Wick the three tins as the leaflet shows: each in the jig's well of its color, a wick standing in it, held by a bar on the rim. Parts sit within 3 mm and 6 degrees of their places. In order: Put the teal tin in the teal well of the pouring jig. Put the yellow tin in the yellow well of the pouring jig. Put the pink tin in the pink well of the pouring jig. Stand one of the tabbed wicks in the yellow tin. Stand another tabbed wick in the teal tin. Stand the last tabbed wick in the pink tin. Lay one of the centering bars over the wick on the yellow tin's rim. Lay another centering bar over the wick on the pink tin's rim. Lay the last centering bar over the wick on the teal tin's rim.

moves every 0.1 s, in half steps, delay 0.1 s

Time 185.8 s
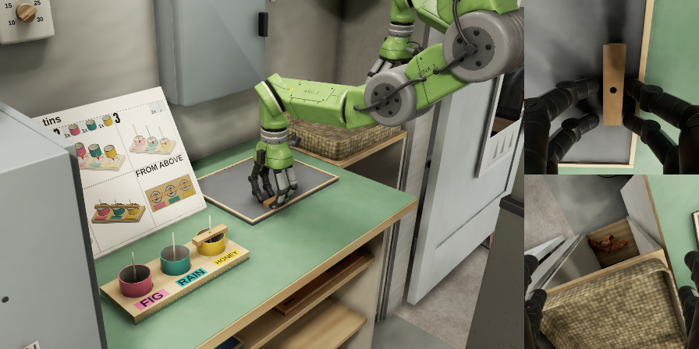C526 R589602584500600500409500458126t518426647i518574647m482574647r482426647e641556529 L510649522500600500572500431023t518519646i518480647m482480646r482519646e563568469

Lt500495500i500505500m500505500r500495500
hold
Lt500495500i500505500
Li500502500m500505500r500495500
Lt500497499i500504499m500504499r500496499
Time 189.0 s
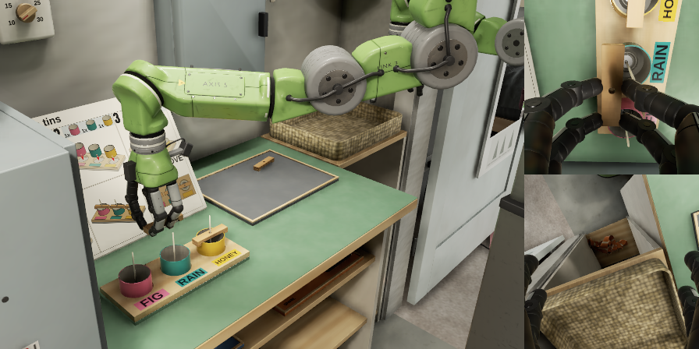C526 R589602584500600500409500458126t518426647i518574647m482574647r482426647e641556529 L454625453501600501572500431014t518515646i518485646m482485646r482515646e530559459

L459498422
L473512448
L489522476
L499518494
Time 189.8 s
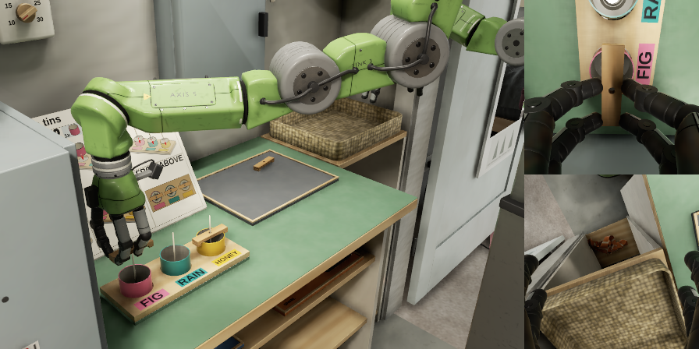C526 R589602584500600500409500458126t518426647i518574647m482574647r482426647e641556529 L445627436500600500572500431014t518515646i518485646m482485646r482515646e520556452

L500510500500498500500
L501516502
L501522502
L503528501
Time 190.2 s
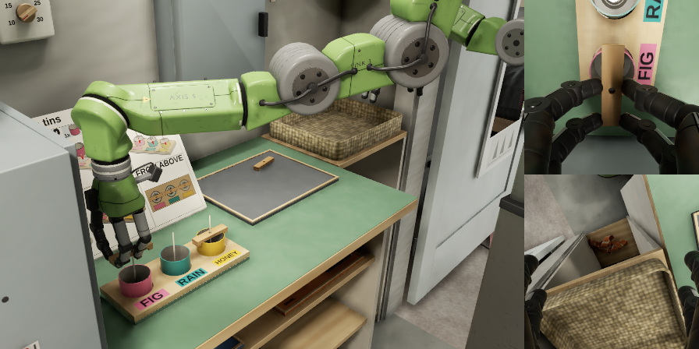C526 R589602584500600500409500458126t518426647i518574647m482574647r482426647e641556529 L445629436500600500573500431014t518515646i518485646m482485646r482515646e519556452

L502536499500500500500
L502542499
L502536499
L502524499500500500500i500505499m500504499r500496499
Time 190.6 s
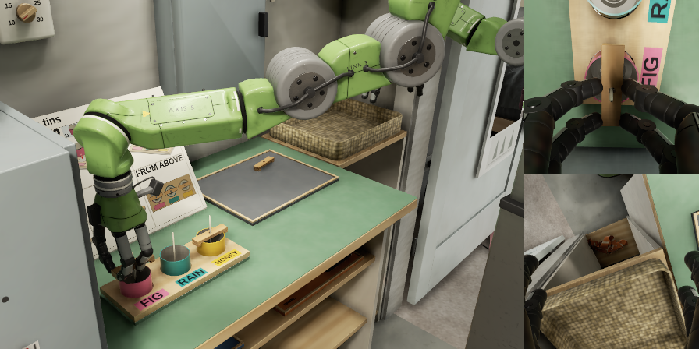C526 R589602584500600500409500458126t518426647i518574647m482574647r482426647e641556529 L445637436501600500573500431014t518515646i518485646m482485646r482515646e518558451

L502512499t500499500i500502500m500501500r500498500
Lt500501500i500499500m500499500r500501500
Lt500502500m500499500r500501500
Lt500502500i500498500m500498500r500502500
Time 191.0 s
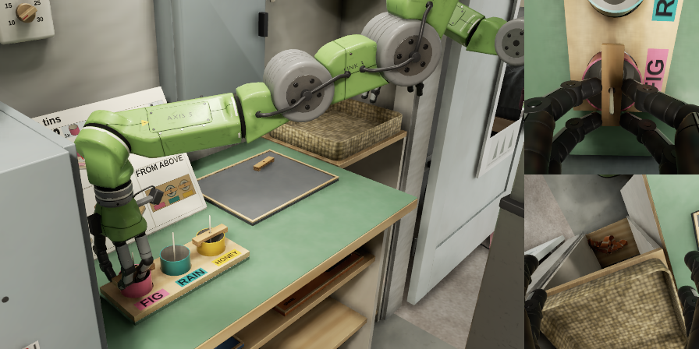C526 R589602584500600500409500458126t518426647i518574647m482574647r482426647e641556529 L445640436501600500573499431016t518516647i518484647m482484647r482516647e517559451

Lt500502500
Li500498500
Lr500502500
Lm500499500
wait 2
L503488501t500505500i500495500m500495500r500505500
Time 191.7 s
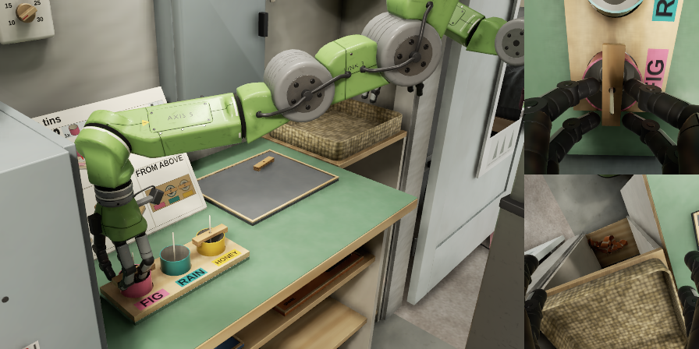C526 R589602584500600500409500458126t518426647i518574647m482574647r482426647e641556529 L445640436501600500573500431021t518518647i518481647m482481647r482519647e517559451

L503470501
L504446503
L509432511t501500500i500500499m500499500r500500499
L521442541500498500500t500499500i500501500m500501500r500499500
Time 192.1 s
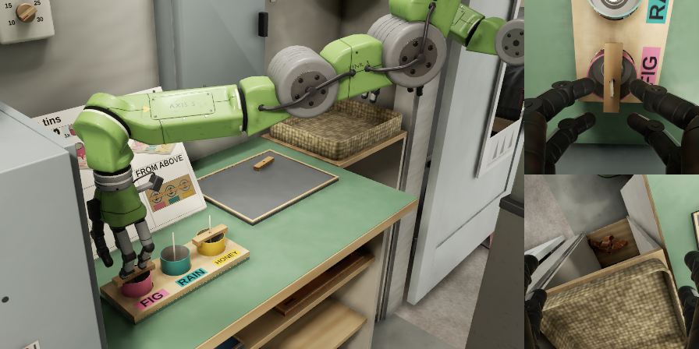C526 R589602584500600500409500458126t518426647i518574647m482574647r482426647e641556529 L445631437500600500573500432030t518523647i518477647m482477647r482523647e519557452

L532464574
L541484594502496499500
L544496599
L545502601501496497500
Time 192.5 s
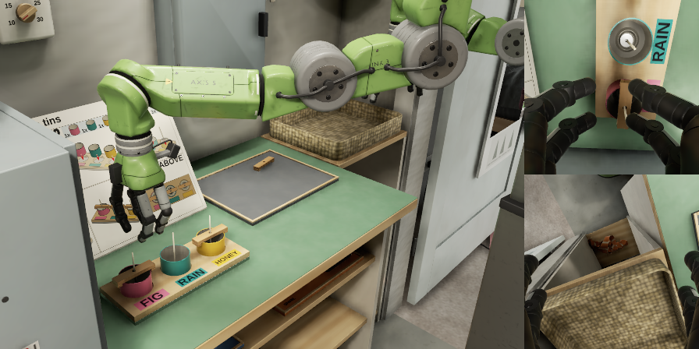C526 R589602584500600500409500458126t518426647i518574647m482574647r482426647e641556529 L452624452500600500574500433028t518522647i518478647m482478647r482522647e527557458

L545504601501496497500
L545504601502496499500
L545506601502496499500
L545504601502496499500
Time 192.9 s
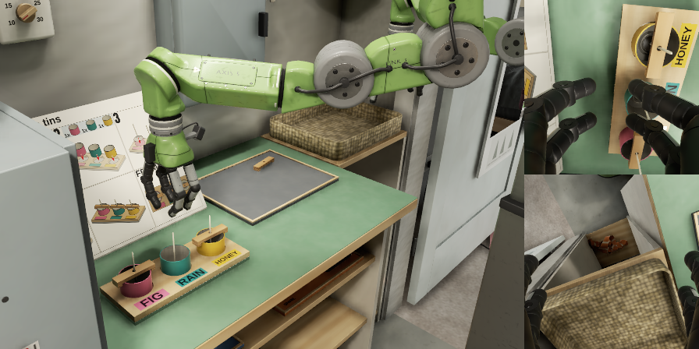C526 R589602584500600500409500458126t518426647i518574647m482574647r482426647e641556529 L461624474500600500576500435028t518522647i518478647m482478647r482522647e537558465

L545504601502496499500
L545504601502496499500
L544504599502496499500
L544506599502496499500
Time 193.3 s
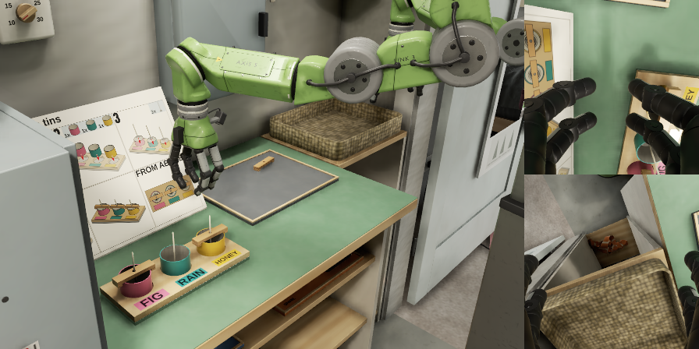C526 R589602584500600500409500458126t518426647i518574647m482574647r482426647e641556529 L471624496500600500578500438028t518522647i518478647m482478647r482522647e543558471

L544504599502496499500
L544504599500496500500
L543504597
L544504599502496499500
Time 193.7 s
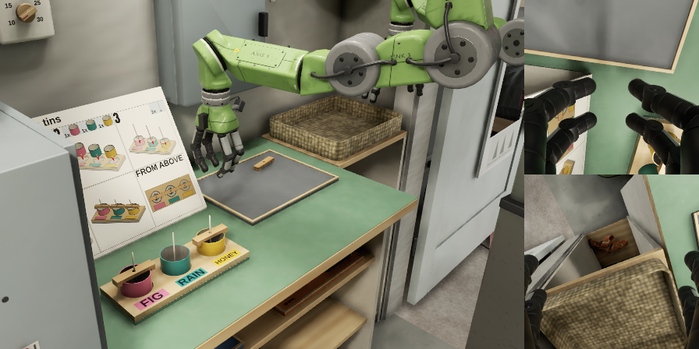C526 R589602584500600500409500458126t518426647i518574647m482574647r482426647e641556529 L480625517500600499580500440028t518522647i518478647m482478647r482522647e545557476

L544502599
L543502597503496501500
L543502597503496501500
L543504597502496499500
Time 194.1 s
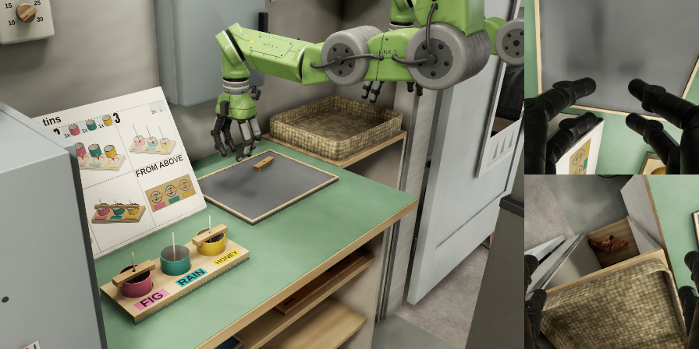C526 R589602584500600500409500458126t518426647i518574647m482574647r482426647e641556529 L489626539500600500582500442028t518522647i518478647m482478647r482522647e545555485

L542502600
L543506597503496501500
L541514594503496501500
L534536577
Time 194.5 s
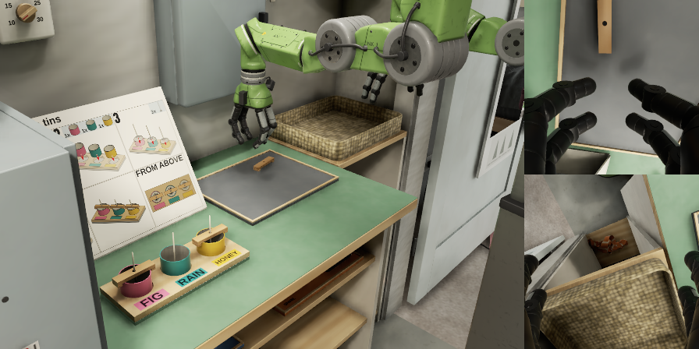C526 R589602584500600500409500458126t518426647i518574647m482574647r482426647e641556529 L499627561500600500583500445028t518522647i518478647m482478647r482522647e543552497

L524556555502498499500
L513556527
L505542509
L502524499
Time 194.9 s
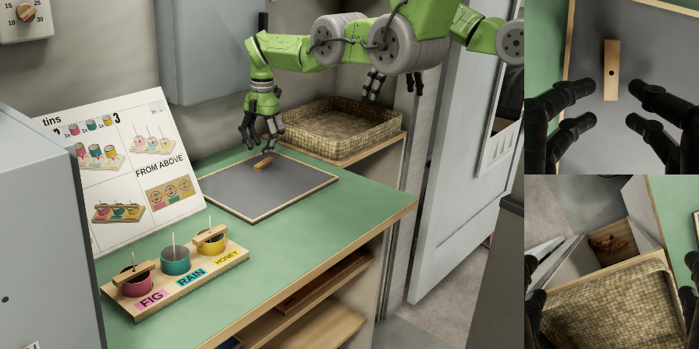C526 R589603584500600500409500458126t518426647i518574647m482574647r482426647e641556529 L503637571501600500584499446028t518522647i518478647m482478647r482522647e542553508

hold
L501502497501500502500
hold
hold
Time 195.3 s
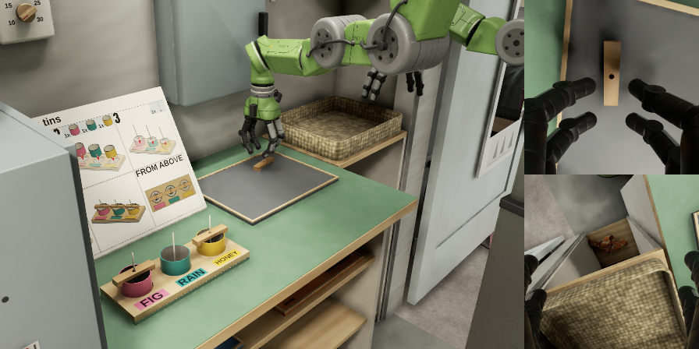C526 R589602584500600500409500458126t518426647i518574647m482574647r482426647e641556529 L503639571500600500584500446028t518522647i518478647m482478647r482522647e542554508

L499512498i500501500m500501500r500499500
Re500498500 L498524497t500496499i500506498m500506498r500494498e498516501
L498534497t500498500i500502500m500502500r500498500
L499540498t500497499i500505499m500505499r500495499
